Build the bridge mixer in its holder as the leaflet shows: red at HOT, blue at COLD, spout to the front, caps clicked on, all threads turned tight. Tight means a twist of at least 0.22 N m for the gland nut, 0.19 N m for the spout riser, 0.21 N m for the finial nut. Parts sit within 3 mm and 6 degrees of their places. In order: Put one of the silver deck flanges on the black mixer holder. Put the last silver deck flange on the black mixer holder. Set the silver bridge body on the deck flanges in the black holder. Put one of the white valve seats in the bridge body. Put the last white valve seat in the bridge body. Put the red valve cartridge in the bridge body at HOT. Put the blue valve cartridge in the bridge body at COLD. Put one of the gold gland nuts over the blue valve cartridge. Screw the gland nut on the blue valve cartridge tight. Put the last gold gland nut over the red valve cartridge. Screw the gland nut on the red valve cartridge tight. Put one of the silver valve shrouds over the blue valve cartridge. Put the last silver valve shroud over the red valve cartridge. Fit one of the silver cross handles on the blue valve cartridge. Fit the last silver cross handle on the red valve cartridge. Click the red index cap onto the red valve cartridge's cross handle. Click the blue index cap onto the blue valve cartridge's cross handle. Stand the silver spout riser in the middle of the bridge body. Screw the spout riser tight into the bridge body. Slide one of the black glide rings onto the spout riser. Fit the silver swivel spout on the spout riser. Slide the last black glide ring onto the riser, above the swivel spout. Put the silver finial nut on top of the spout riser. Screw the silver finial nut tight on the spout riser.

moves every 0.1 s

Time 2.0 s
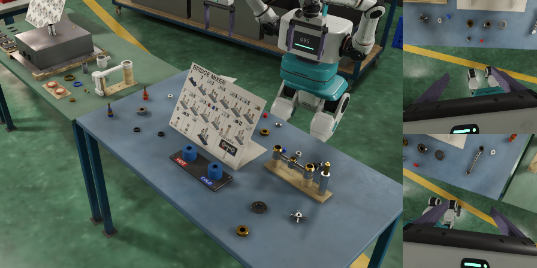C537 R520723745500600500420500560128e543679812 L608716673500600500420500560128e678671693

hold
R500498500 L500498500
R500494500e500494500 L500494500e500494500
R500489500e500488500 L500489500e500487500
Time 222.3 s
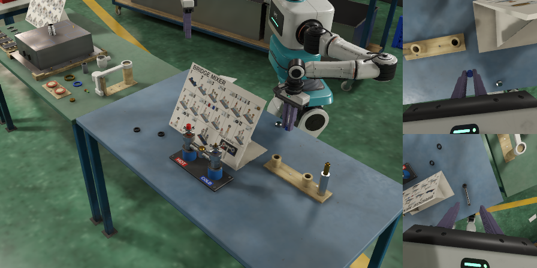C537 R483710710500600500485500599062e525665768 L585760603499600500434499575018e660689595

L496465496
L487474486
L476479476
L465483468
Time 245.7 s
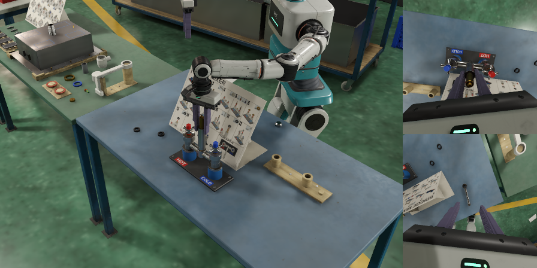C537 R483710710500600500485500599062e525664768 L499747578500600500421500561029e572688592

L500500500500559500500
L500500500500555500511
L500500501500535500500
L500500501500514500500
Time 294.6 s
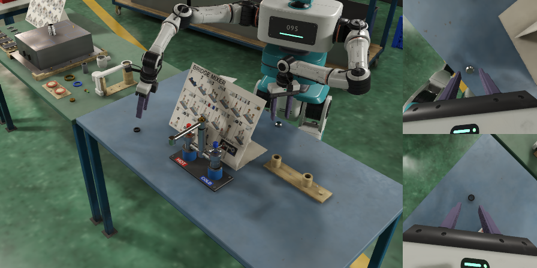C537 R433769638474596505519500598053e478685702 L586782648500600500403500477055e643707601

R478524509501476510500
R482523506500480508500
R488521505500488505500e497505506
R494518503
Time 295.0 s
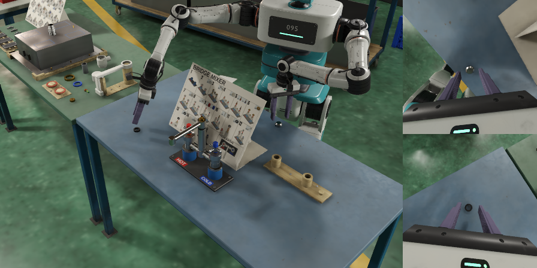C537 R426779641464593498494500600053e475688708 L586782648500600500403500477055e643707601

R498512500
R499507500
R500503500
R500501500
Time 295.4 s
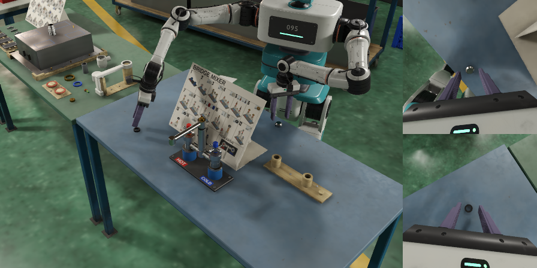C537 R426781641464593498494500600053e475690707 L586782648500600500403500477055e643707601

hold
hold
R500504500
R500510500
R500515499
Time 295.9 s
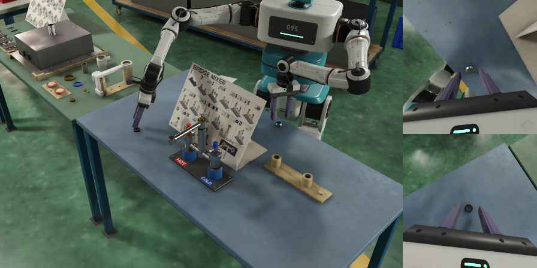C537 R426783641464593498495500600053e476691706 L586782648500600500403500477055e643707601

R500518499
R500516499
R500512500500500500465
R500506500
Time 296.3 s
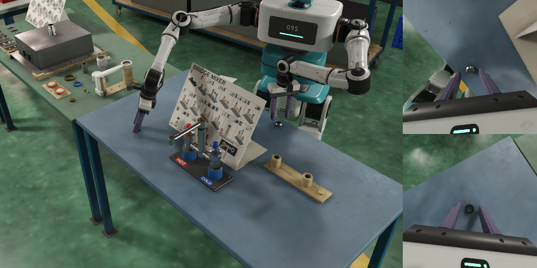C537 R426790641464593498495500600053e476694704 L586782648500600500403500477055e643707601

R499503500
hold
hold
hold
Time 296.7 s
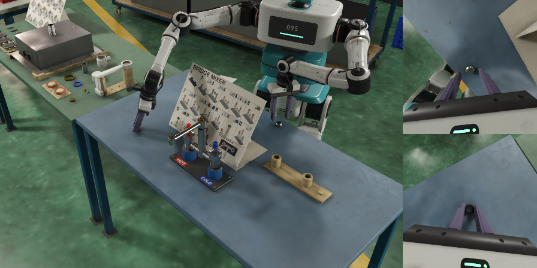C537 R425791641464593498495500600028e476695704 L586782648500600500403500477055e643707601

hold
hold
R502488497
R505476493500499500500
R511466484500495500500
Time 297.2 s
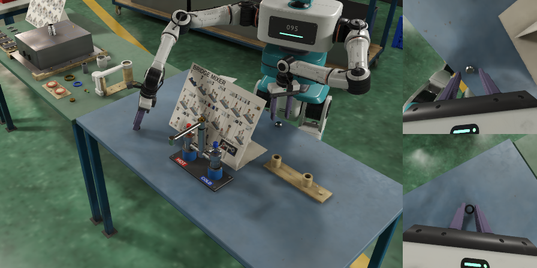C537 R426786639464593498494500600028e476692704 L586782648500600500403500477055e643707601

R517461475500491500500
R522459468500490500500
R526460464500490500500
R530461462501490500500
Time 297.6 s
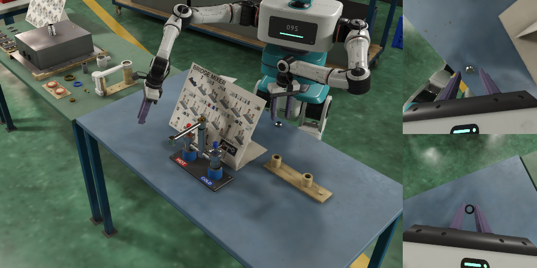C537 R435768626465593492479500598028e478685701 L586782648500600500403500477055e643707601

R531463462500490500500e512481478
R533464463500491500500
R534465464500492500500
R536467464500492500500
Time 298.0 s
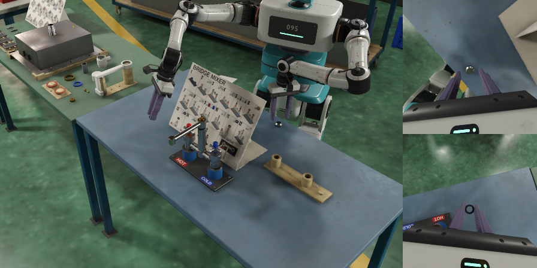C537 R450752609466593488466500594028e484677691 L586782648500600499403500477055e643707601

R538468465500491500500
R540468467500491500500
R542468468500491500500
R544471469500491500500
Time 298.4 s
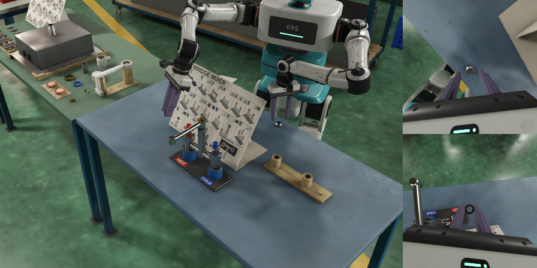C537 R468738594468593484453500588028e493672680 L586782648500600499403500477055e643707601

R545472470500490500500
R545474472499489500500
R544477475499489500500
R538484480500489500500
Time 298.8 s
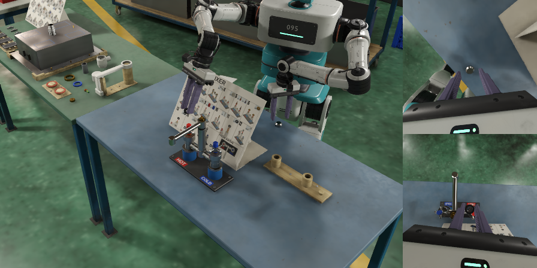C537 R487726582471593478440500580028e503668671 L586782648500600499403500477055e643707601

R531491484500490500500
R521499489500494499500
R512505494500497499500
R506507497
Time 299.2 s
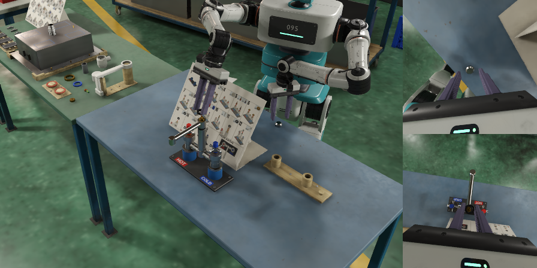C537 R498725577474594476432500573028e508668668 L586782648500600500403500477055e643707601

R502506499
R500504500
hold
hold
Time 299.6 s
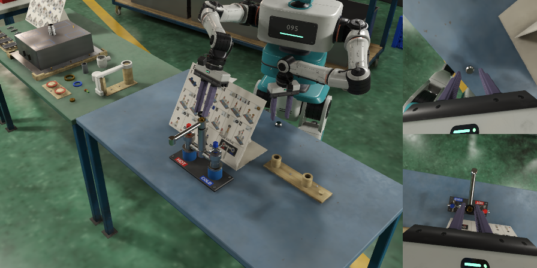C537 R498727576474593476432500573028e508669667 L586782648500600500403500477055e643707601

hold
R499501501 L500505500
R499503501 L500510501
R499507501 L500515501501501500500
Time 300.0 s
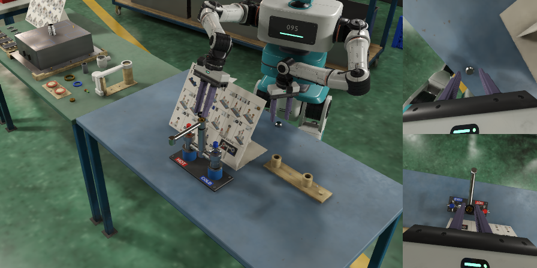C537 R498728577474593476432500573028e508669668 L586785648500600500403500477055e643708601

R500509501 L500518501
R500509500 L500516500500500500500
R500509500 L500512501500500500463
R500508500 L499507501
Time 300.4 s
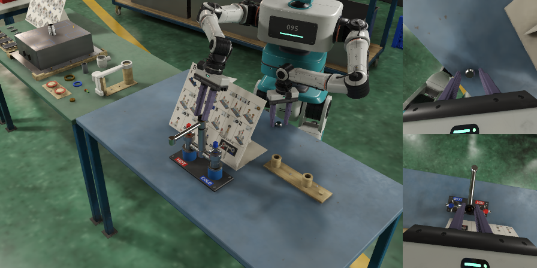C537 R498731577474594476432500573028e507671668 L586792649500600500403500478055e643712602

R499507500
hold
R499503500
L500500499
hold
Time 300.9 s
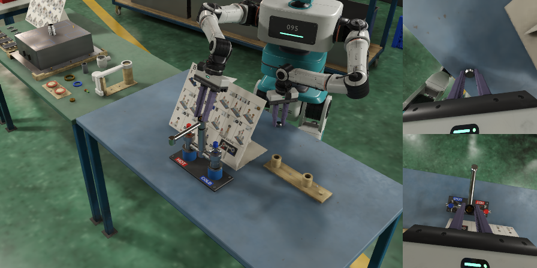C537 R498732577474593475432500573028e506671668 L586792649500600500402500478029e643712602

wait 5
L499500499
hold
hold
hold
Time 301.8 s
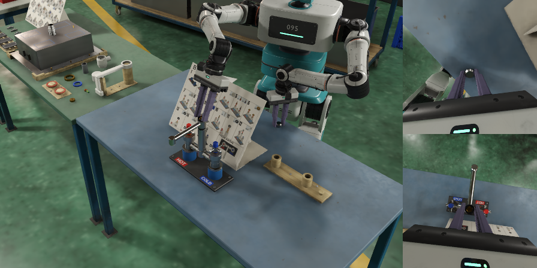C537 R498732577474593475432500573028e506671668 L585792648500600500403500478029e643712602

R499502500500500501514
R499500500 L500498500
R500491501 L500489500
R500482502501500499500 L500477500
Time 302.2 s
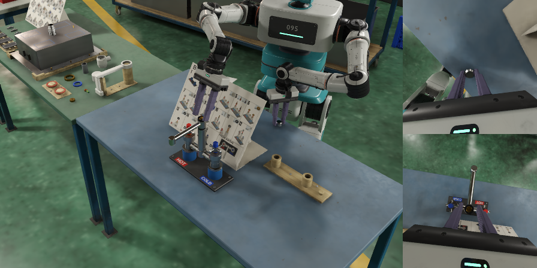C537 R498729577474593476432500573042e506670668 L585789648500600500402500478029e643711602

R503481508503500497500 L500465500
R505486516505500494500 L500458500
R508492530508500491500e490491511 L500464500
R510497542511500489500e484492516 L500475500
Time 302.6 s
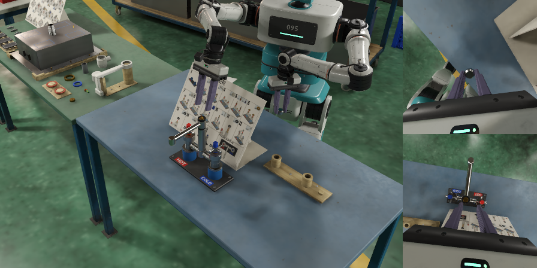C537 R500724587484598485432500573042e505667671 L585773648500600500403500478029e643702600

R511501544511500489500e481497518 L500487500
R511505540511500489500e483502515
R509506529509500491500e490503508
R506504517506500494500
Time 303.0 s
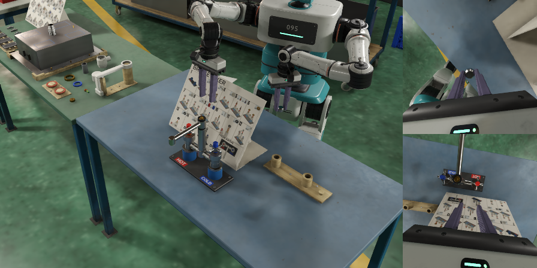C537 R505726602498600498432500573042e498666677 L585771648500600500402500478029e643700600

R503502508504500497500
hold
hold
hold
hold
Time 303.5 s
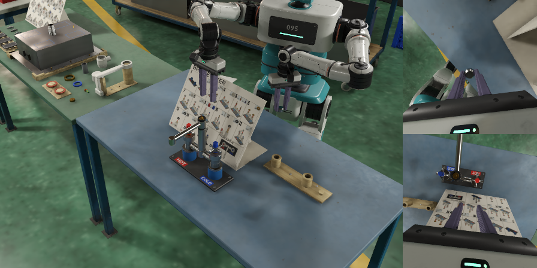C537 R505726603500600500432500573042e498667677 L585771648500600500402500478029e643700600

B500500498
B500500491
B499500482
R499500500 B499500472
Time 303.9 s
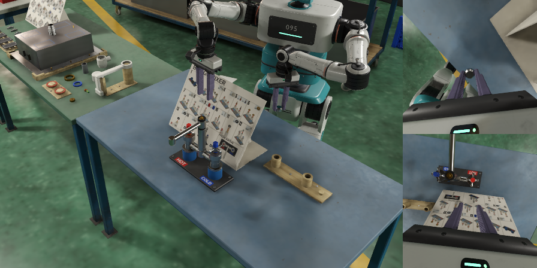C537 R501726607500600500435499576042e497667680 L583771649500600501402500482029e640701599

R499500501 B499500463
R499500501 B498500454
L499500500 B498500446
R499499501 L499499501 B498500440
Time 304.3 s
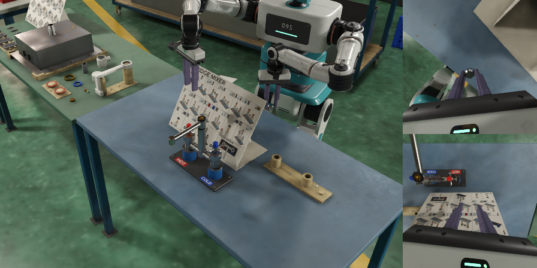C537 R486726626500600500447500585042e494667697 L574771655500600500400500496029e624701597

B498500434
B497500429
R500500501 B497500425
B497500423
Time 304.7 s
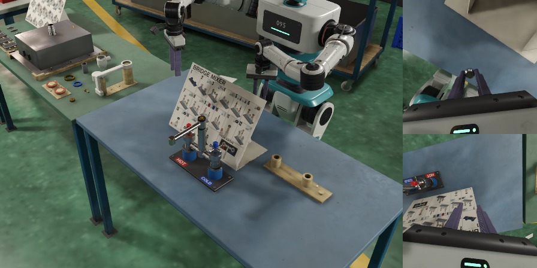C537 R471726656500600500467500594042e493667723 L562771665500600500402500519029e599700598

B497501421
B497501420
B497500421
B497500424
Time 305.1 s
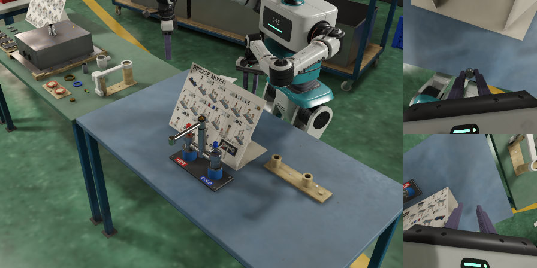C537 R462726693500600500491500600042e500667753 L553771679500600500409500542029e572700605

B498500428
B498500432
B498500437
B498500443
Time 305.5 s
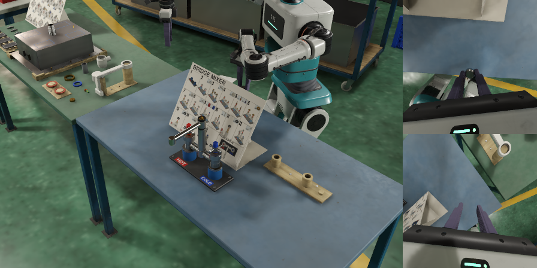C537 R461726724500600500511500599042e511667776 L548771692500600500420500560029e551700616

B498500451
R500500499 B498500459
R500500499500500500500 B499500468
R500500499 B499500477
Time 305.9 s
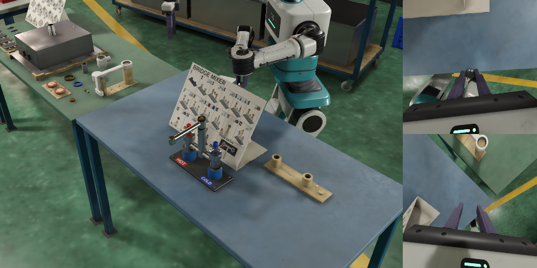C537 R464726742500600500523500597042e521667789 L546771701500600500427500569029e539700625

L500500499 B499500486
R500500498
hold
hold
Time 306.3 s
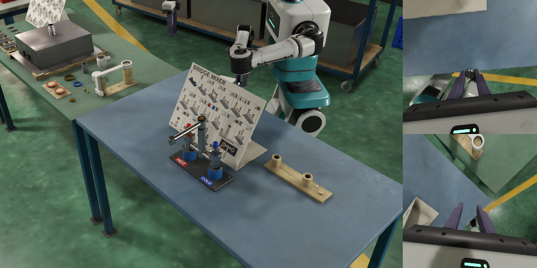C537 R464726744500600500524500597042e523667791 L546771701500600500428500570029e537700627

hold
hold
hold
L500488498
L500474496500499500500
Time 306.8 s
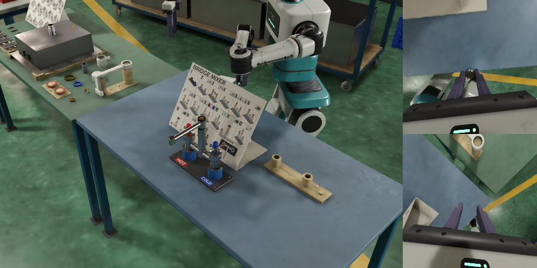C537 R464726744500600500524500597042e523667791 L546769701500600500428500570029e537699626

L500463489500493500500
L501457481500485500500
L500456473500476500500
L500458466499470500500
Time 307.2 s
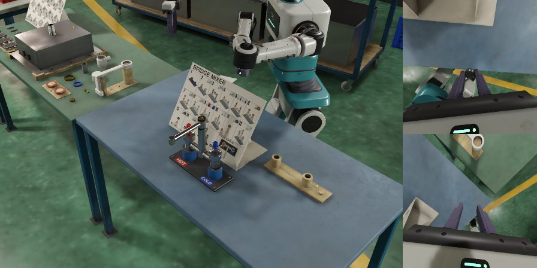C537 R464726744500600500524500597042e523667791 L546751693500600501415499552029e541690618

L498461459499467499500
L497463454500466499500
L496466450500467499500
L494468447499468500500e543487462
